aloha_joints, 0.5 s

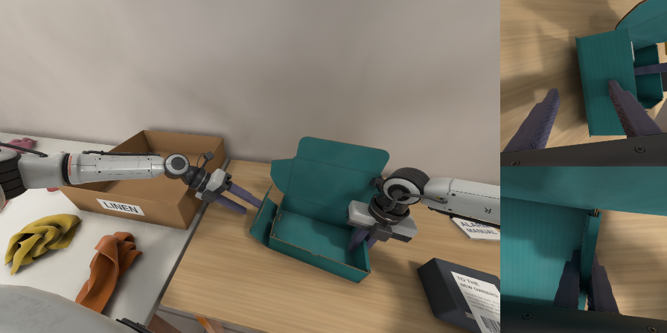R joints 98 34 -116 93 -84 69 -122, 488 -176 16, 0 0 -100, -3 -100 0, 10. L joints 83 67 -104 106 129 -33 14, 479 157 70, 24 -74 -62, -2 -64 76, 70. Torso joints 309. Base. Camera 151 31 511, 74 28 -61, 36 -93 0
[1.447, 1.163, -1.816, 1.843, 2.251, -0.580, 0.249, 0.55, 1.712, 0.587, -2.022, 1.617, -1.462, 1.196, -2.129, 0.07, 0.309, 0.000, 0.000, 0.000]

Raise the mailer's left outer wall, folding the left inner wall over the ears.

[1.536, 1.048, -1.905, 1.894, 2.146, -0.473, 0.445, 0.55, 1.713, 0.586, -2.021, 1.617, -1.462, 1.196, -2.128, 0.07, 0.309, 0.000, 0.000, 0.000]
